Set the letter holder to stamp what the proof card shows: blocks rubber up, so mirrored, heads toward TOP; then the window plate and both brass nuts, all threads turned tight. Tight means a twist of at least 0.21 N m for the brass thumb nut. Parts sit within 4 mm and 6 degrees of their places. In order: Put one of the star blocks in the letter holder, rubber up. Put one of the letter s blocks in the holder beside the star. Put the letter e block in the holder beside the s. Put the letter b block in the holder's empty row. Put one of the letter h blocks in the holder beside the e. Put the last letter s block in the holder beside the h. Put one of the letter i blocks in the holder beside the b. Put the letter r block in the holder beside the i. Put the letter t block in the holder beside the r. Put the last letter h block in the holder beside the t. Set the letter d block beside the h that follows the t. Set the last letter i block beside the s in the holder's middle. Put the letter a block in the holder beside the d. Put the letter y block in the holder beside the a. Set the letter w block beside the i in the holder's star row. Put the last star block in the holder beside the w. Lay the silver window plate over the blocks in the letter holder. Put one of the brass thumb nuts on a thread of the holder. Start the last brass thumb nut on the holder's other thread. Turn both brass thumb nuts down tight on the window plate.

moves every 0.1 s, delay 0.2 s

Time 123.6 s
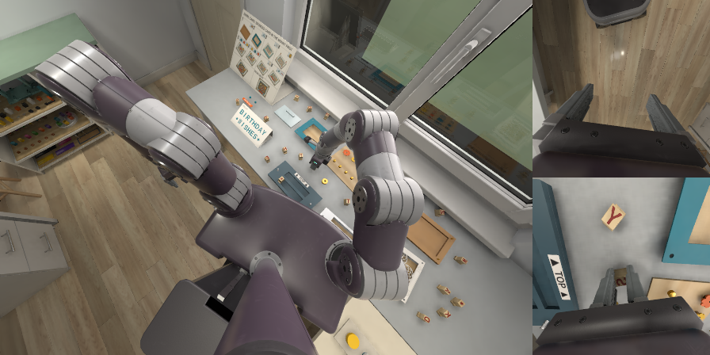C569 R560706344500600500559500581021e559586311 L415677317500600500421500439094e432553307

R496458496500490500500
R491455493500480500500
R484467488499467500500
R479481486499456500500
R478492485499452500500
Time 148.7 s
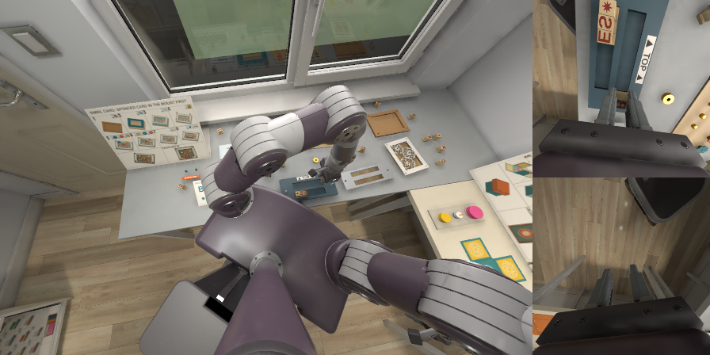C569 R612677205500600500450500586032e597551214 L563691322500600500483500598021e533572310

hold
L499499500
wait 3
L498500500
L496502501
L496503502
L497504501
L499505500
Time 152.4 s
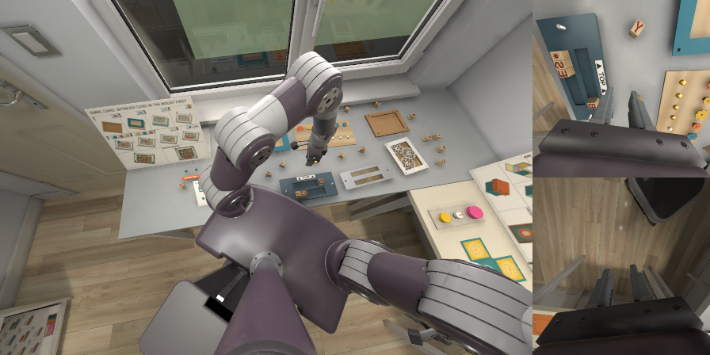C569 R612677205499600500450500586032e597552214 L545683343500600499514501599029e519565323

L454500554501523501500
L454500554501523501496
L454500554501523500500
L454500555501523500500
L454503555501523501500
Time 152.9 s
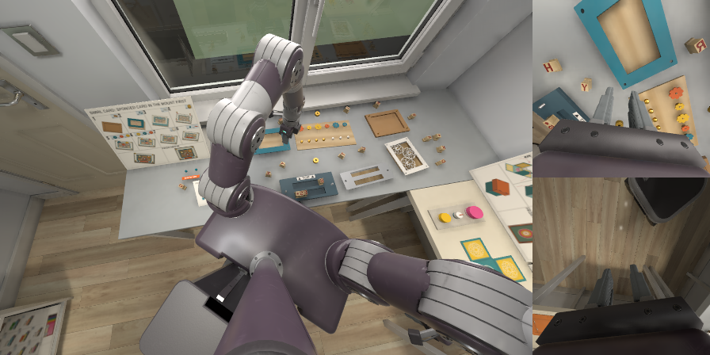C569 R613677205499600500450500586032e597552214 L521683372500600499554501584027e503568340

L454507553501523501500
L456515551501522500500
L459521548502520500500
L467520539502516500500
L476515528501512500500
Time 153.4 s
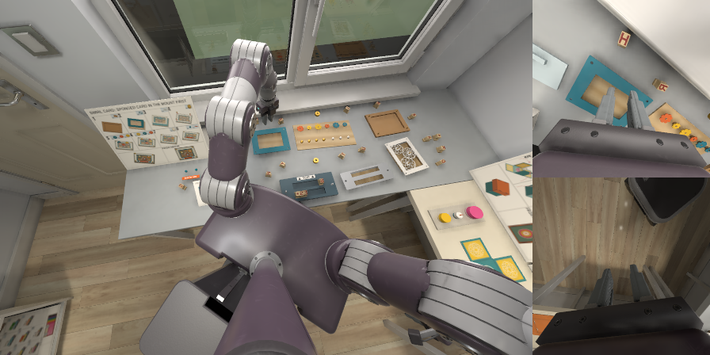C569 R613677205499600500450500586032e598552214 L498686400500600498584501554025e488579354

L487507514
L495502504
hold
hold
L499499500501501500500
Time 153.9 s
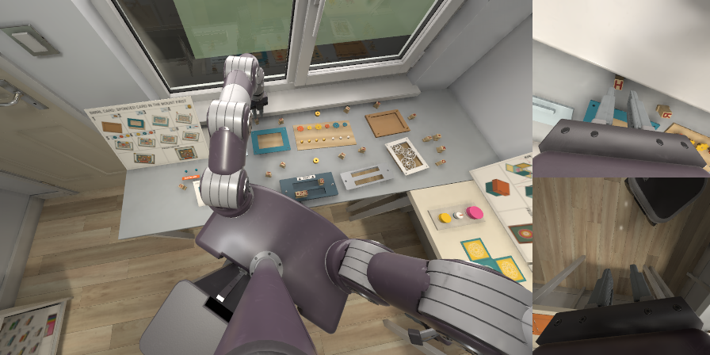C569 R613677205500600500450500586032e598552213 L488693412500600499592500539025e482592360

hold
L497502499
L494507499500498500500
L494511499
L496512499
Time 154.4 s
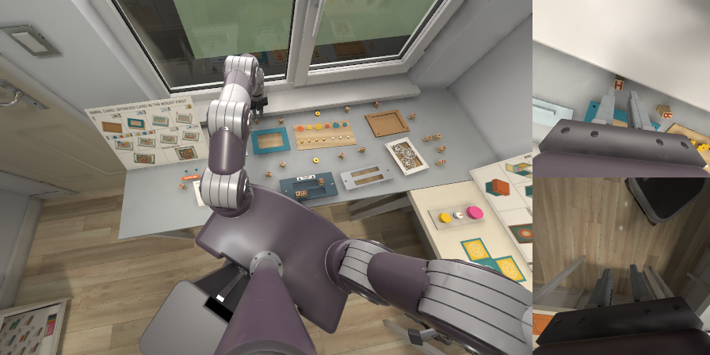C569 R613677205500600500450500586032e598552213 L487693412500600500593500538025e481591360

L498513500
L499515500
L500513499
L500508499
L500504500
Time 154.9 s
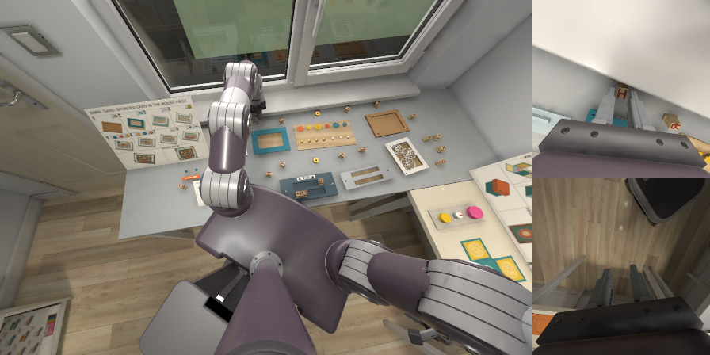C569 R613677205500600500450500586032e598552213 L485700412500600500592500540025e480597361

hold
L499500499500500500475
L499499499
hold
hold
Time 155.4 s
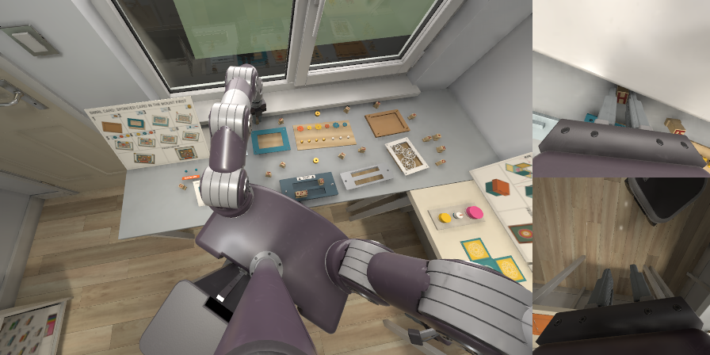C569 R613677205500600500450500586032e598552213 L485703412500600500592500540017e481600361

L500498495
L501498488
L502498487
L501499492
L500500497500500500510
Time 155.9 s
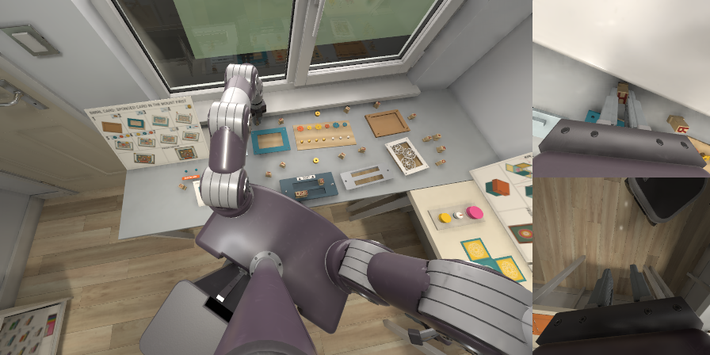C569 R613677205500600500450500586032e598552213 L486703410500600500592500540017e481598361

hold
hold
hold
L499491500
L499477500
L500473500500490500500
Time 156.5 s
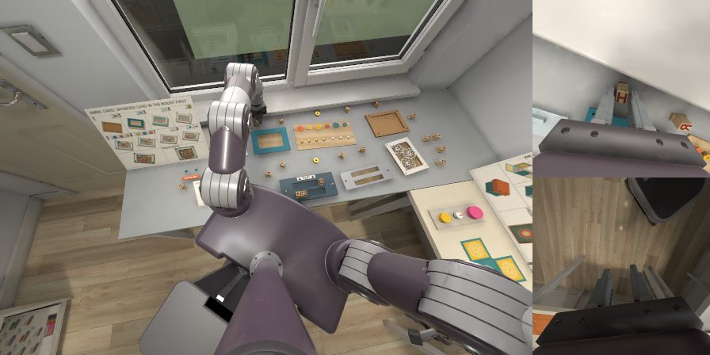C569 R613677205500600500450500586032e598552213 L486703408500600500592500540027e481596360

L500480500500472500500
L500489501500459500500
L501495502500453500500
L501498502500452500500
L501499502500452500500
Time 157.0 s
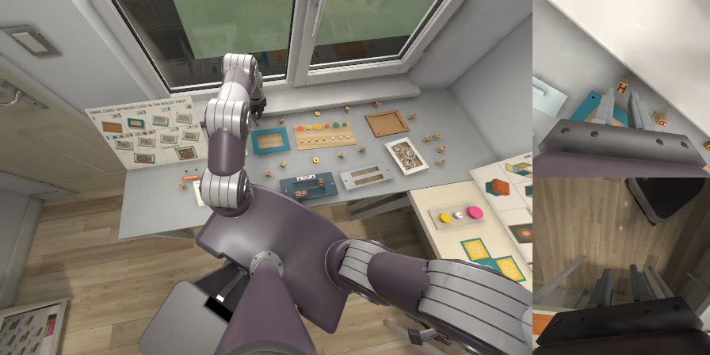C569 R613677205500600500450500586032e598552214 L486694409500600500572500569027e481589359

L500498502500452500500
L500499501500453500500
L500499501500458500500
L500499501500469500500
L500499500500481500500
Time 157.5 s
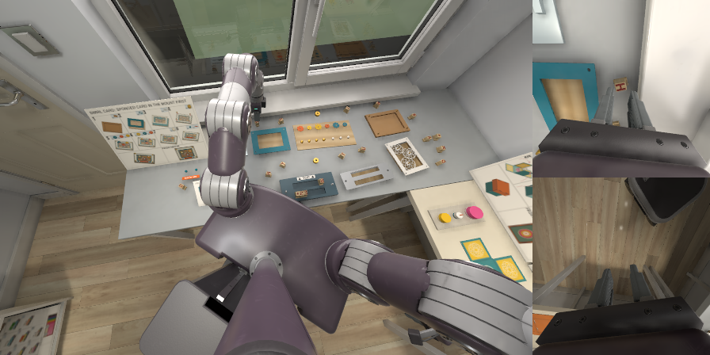C569 R613677205500600500450500586032e598552213 L487693410500600500500500600027e481589359

L500499500500492500500
hold
hold
L499499499500500500500
hold
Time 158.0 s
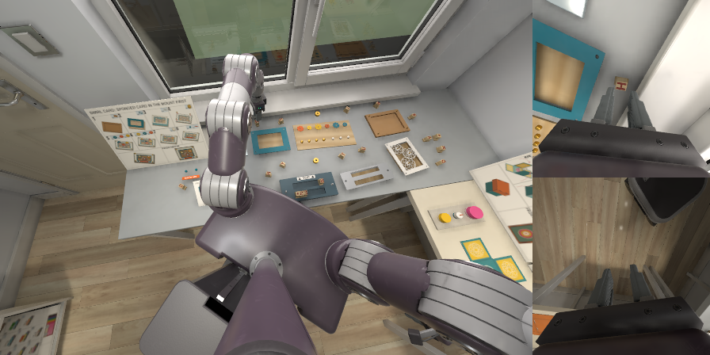C569 R613677205500600500450500586032e598552213 L487693411500600500460500592027e481590359

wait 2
L500508499
L500518499
L499521499500499500500
L499518499
L499511499
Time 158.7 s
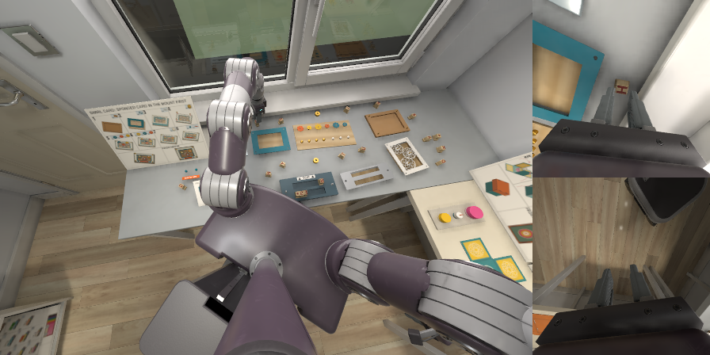C569 R613677205500600500450500586032e598552214 L487697410500600500460500592027e482593360

L500505499
L500502500
L500501500500500500473
hold
L499499499
